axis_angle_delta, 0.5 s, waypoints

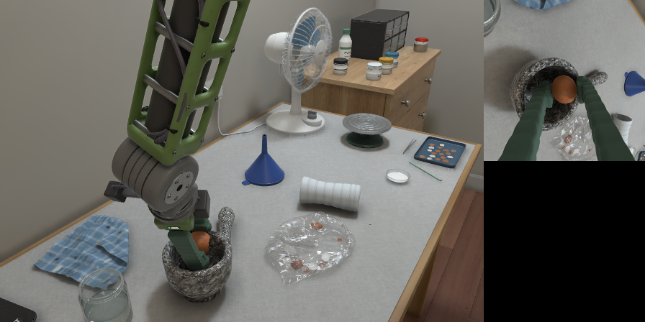R 599 351 95, 51 -27 -82, 73 -38 57, 45. Camera 11 508 592, 81 -35 -48, -41 -91 -3

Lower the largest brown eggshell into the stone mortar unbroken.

position: 0.0 0.0 0.0; rotation: 0.40 -0.73 -0.55 0.1; gripper: 5.5
